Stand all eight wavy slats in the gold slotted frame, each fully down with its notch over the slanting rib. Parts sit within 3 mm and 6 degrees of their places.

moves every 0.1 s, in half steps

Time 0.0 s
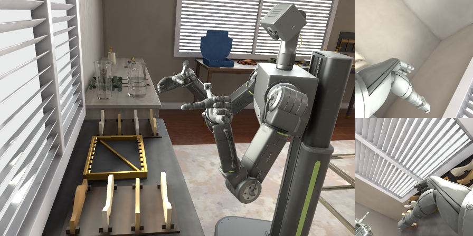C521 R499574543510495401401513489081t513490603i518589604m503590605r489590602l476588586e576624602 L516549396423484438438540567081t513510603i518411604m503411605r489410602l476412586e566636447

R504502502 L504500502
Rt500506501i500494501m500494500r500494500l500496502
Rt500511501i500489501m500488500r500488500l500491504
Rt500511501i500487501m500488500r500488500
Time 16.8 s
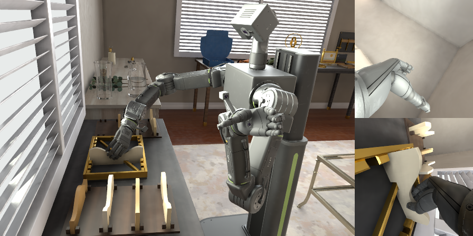C521 R447633483441580487523501403007t513529605i518549605m504549605r490548602l477545592e501581580 L537548375446484417420541544081t513510603i518411604m503410605r489410602l476412586e572636437

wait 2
R513500502t500508498i499496499m500498499r500499500
R513498502t501500500i500499500m500499500r500499500
Rt500499500i500501500m500501500r500501500l500501500
R513498502t500499500i500502500m500502500r500502500l500502500
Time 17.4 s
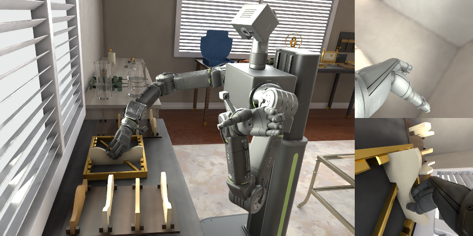C521 R447633483441580487523501403010t513527605i518549606m504549605r490548603l477545592e501581580 L537548375446484417420541544081t513510603i518411604m503410605r489410602l476412586e572636437

Rt500499500i500503500m500503500r500503500l500503500
Rt500498500i500503500m500503500r500504500l500504500
Rt500495500i500505500m500505500r500507500l500507500
Rt500496500l500509500
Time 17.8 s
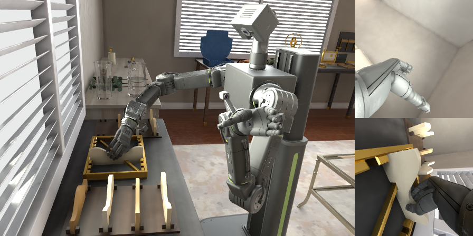C521 R447633483441580487523501403018t513523605i518554606m504554605r490554603l477551592e501581580 L537548375446484417420541544081t513510603i518411604m503410605r489410602l476412586e572636437

R513498502m500503500l500508500 Lt500497501i500504501m500504500r500504500l500503502
R513484502 Lt500491501i500509501m500509500r500510500l500507504
R513462502t500499500i500502500m500502500r500502500l500504499e491484469 Lt500488501i500513501m500512500r500512500l500509504
R512432504501504498500t500498500i500503500m500503500r500502500l500503500 Lt500488500i500512500m500512500r500512500l501510504
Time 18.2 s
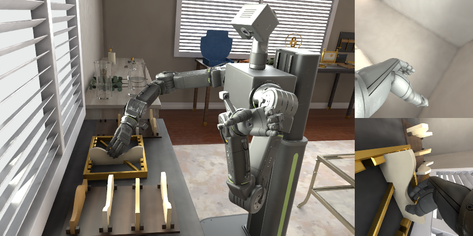C521 R447629483441579487523501403022t513522605i518557606m504556605r490557603l477559592e501580580 L537548375447484417420541544067t513500605i518422606m503421605r490421602l476420590e572636437

R512408508501510498500l500503500 Lt500489500i500511500m500512500r500512500l501509503
R513386518499522497500 Lt500489500i500511500m500512500r500512500l500510502
R518374531499534497500e494444495 Lt500487500i500511500m500512500r500512500l500513501
R520372548499540497500e500440509 Lt500489500i500511500m500512500r500511500l500511500
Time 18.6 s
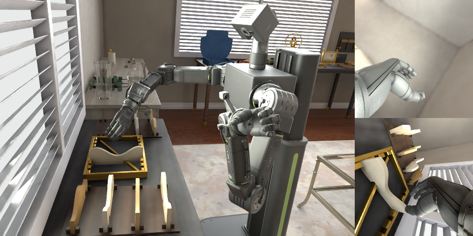C521 R448612486440580494511500401026t513520605i518559606m504558605r490559603l477561592e501570583 L537549375447483417420541544039t513487605i518436606m503435605r490435602l477434592e572636437

R521376565499544497500 Lt500491500i500506500m500505500r500505500l500508499
R522386581499544497500 Lt500497500i500504500m500504500r500504500l500503500
R523398597499546497500 Lm500501500l500501500
R524410608499546497500 Lt500493498i500505499m500504499
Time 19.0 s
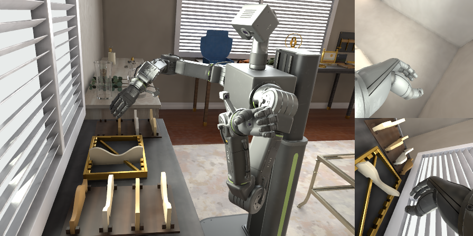C521 R451593499441580507487499401026t513520605i518559606m504558605r490559603l477561592e503560591 L538548375447483417420541544028t513482605i518441606m503440605r490440602l477439592e571636437

R524420616499546497500e523470548 Lt500499500i500501500m500501500
R524430617499544497500e526472547 Li500499500
R524438613500542496500 Li500498500
R522450598500536496500 Lt500501500
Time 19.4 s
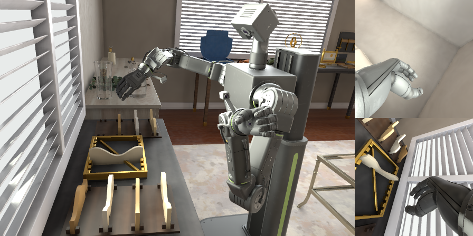C521 R454582518445581520464499407026t513520605i518559606m504558605r490559603l477561592e510554603 L538548375447483417420541543026t513480605i518442605m503441605r490441602l477439592e572636437

R519460581500530496500
R515472559501522498500
R511482539501514498500
hold
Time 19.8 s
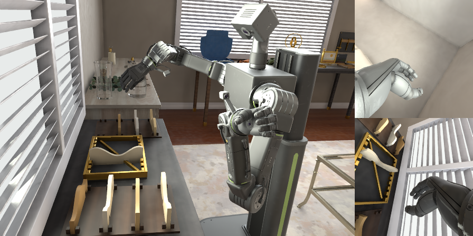C521 R456577528449582526453499412026t513520605i518559606m504558605r490559603l477561592e514552610 L537548375447483417420541544026t513480604i518442605m503441605r490441602l477439592e572636437

hold
R505498503500502500500
hold
R504500500
